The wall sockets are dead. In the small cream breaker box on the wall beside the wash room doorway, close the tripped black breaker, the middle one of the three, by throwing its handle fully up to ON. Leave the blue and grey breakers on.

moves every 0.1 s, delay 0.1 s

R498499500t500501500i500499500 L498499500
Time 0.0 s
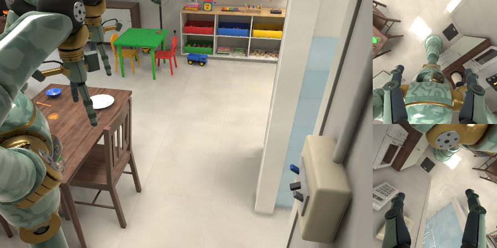C534 R456572369500600500443500582083t500451596i500549597e435553314 L451574423500600500557500418083t500550596i500451597e400547457

R501501501498498500500t500505500i500495500
R507505501495495499500e516500504
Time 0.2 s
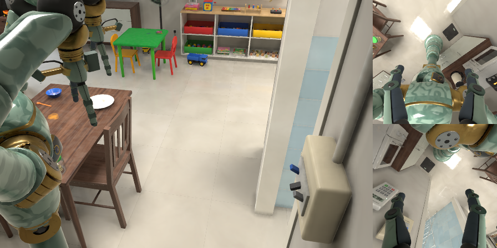C534 R456572369500600500443500582083t500451597i500548597e435553314 L451574423500600500557500418083t500550596i500451597e400547457

R514509501491492498500t500505500i500496500e522500506 L498500501
R519512501488490498500t500504500i500496500e520497511
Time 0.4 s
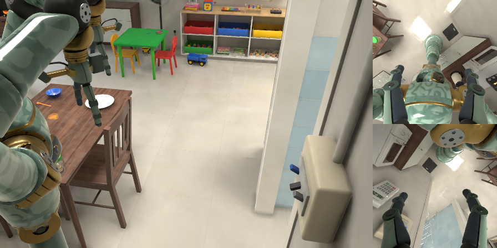C534 R459574369501600495439505579078t500455597i500544597e438553315 L450574423500600500557500418083t500550596i500451597e400547457

R521513502487488498500t500504500i500496500
R521513502487488498500i500496500
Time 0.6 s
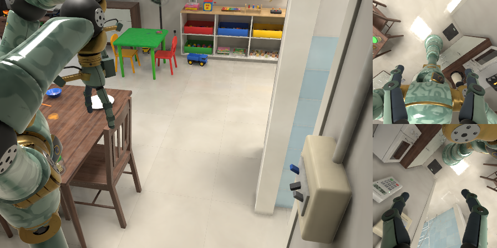C534 R464577369503599485433513573074t500458597i500542597e442553318 L451575423500600500557500418083t500550596i500451597e400547457

R521513501486488497500t500503500i500496500
R521513501486487497500i500496500
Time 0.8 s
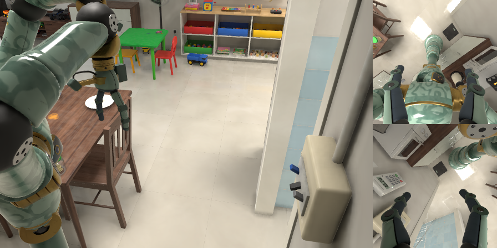C534 R469580369506597476427521565069t500459597i500540597e446551320 L451574423500600500557500418083t500550596i500451597e400547457

R521513502486487498500t500503500i500496500
R522514502486488498500t500497500i500496500
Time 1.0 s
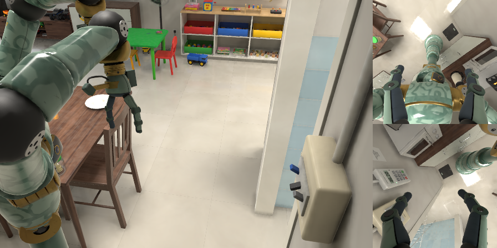C534 R474583369511593466421529554065t500461597i500538597e449551324 L450574423500600500557500418083t500550596i500451597e400547457

R522514501486488498500i500496500
R521513501487488498500i500496500
